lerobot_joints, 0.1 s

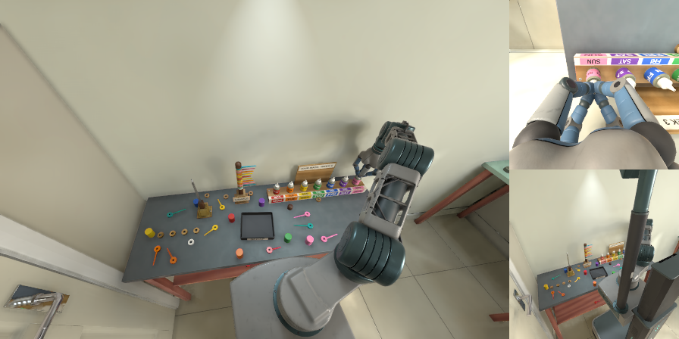R joints 76 -30 55 58 -5 66 -80, 477 -516 110, 4 1 -100, 77 64 4, 0, tips 0 -8 156, 9 0 157, 0 10 158, -9 0 157. Torso joints 576. Base. Camera 17 145 788, 66 -16 -73, -23 -97 0
{"j1.pos": 75.8, "j2.pos": -30.5, "j3.pos": 54.7, "j4.pos": 58.5, "j5.pos": -5.4, "j6.pos": 65.7, "j7.pos": -80.0, "grip.pos": 0, "thumb_x.pos": 0.0, "thumb_y.pos": -8.0, "thumb_z.pos": 155.7, "index_x.pos": 9.0, "index_y.pos": 0.0, "index_z.pos": 157.0, "middle_x.pos": 0.0, "middle_y.pos": 10.2, "middle_z.pos": 158.0, "ring_x.pos": -9.4, "ring_y.pos": 0.0, "ring_z.pos": 157.3, "t1.pos": 576.5, "forward.pos": 0.0, "left.pos": 0.0, "turn_left.pos": 0.0}

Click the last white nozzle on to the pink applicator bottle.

{"j1.pos": 75.8, "j2.pos": -30.6, "j3.pos": 55.2, "j4.pos": 58.7, "j5.pos": -5.1, "j6.pos": 64.9, "j7.pos": -80.2, "grip.pos": 0, "thumb_x.pos": 0.0, "thumb_y.pos": -9.0, "thumb_z.pos": 155.7, "index_x.pos": 10.0, "index_y.pos": 0.0, "index_z.pos": 157.0, "middle_x.pos": 0.0, "middle_y.pos": 11.2, "middle_z.pos": 158.0, "ring_x.pos": -10.4, "ring_y.pos": 0.0, "ring_z.pos": 157.3, "t1.pos": 576.5, "forward.pos": 0.0, "left.pos": 0.0, "turn_left.pos": 0.0}
